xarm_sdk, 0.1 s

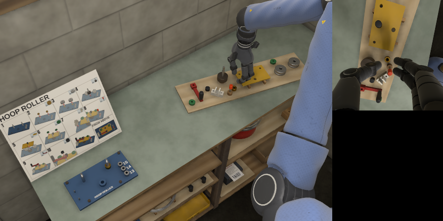R 44 -984 104, 1 0 -100, -49 87 0, 30, tips 0 -27 177, 15 25 178, -15 25 178. Base. Camera 376 228 1407, 0 -62 -79, -100 2 -2
arm.set_servo_cartesian([44.3, -983.5, 104.4, -179.9, 0.5, -150.5])
arm.set_gripper_position(166)
arm.move_thumb(0.0, -27.2, 177.1)
arm.move_index(15.2, 25.1, 178.4)
arm.move_middle(-15.2, 25.1, 178.1)
base.move(0.0, 0.0, 0.0)

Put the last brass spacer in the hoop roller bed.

arm.set_servo_cartesian([45.7, -982.0, 72.6, -179.8, 0.1, -150.5])
arm.set_gripper_position(167)
arm.move_thumb(0.0, -27.3, 177.1)
arm.move_index(15.2, 25.1, 178.3)
arm.move_middle(-15.2, 24.8, 178.0)
